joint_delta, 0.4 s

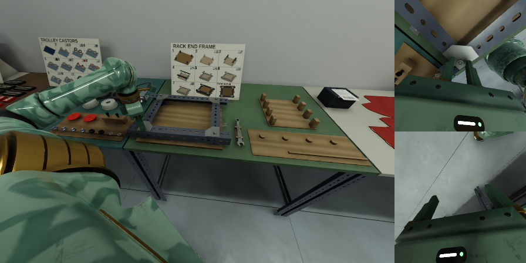R joints 41 122 -22 122 148 -99 47, 341 -457 208, 0 -1 -100, 0 100 -1, 110. L joints 140 112 -118 125 129 -129 -137, 320 494 76, 0 0 -100, -32 -95 0, 27. Torso joints 217. Base. Head 42 46. Camera 180 54 446, 51 47 -72, 67 -74 0

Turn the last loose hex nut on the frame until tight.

R500500500500500500500500 L492496517502516491510513 B500500500 E499500
